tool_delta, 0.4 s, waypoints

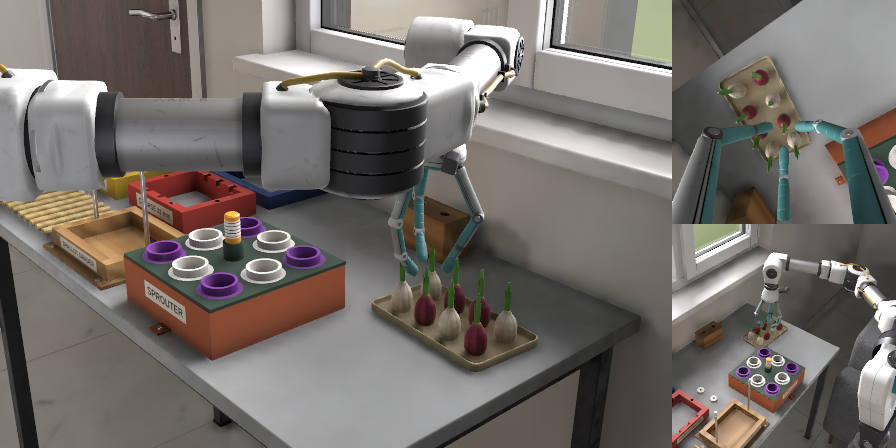R 127 505 1093, 0 100 0, -94 0 35, 39, tips 0 -26 200, 23 13 200, -22 13 200. Base. Camera 605, 0 38 92, 100 0 0

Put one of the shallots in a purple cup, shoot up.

R500501555500500504496t500503500i497498500m503498500 B500500500
